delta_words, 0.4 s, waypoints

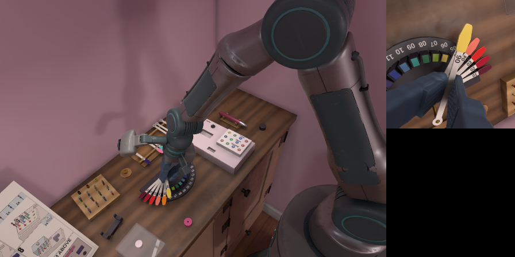R -131 700 452, -33 94 -6, -92 -34 -19, 6. Camera 768, -4 73 69, 100 6 0

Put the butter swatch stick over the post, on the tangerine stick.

R down 5 close 2
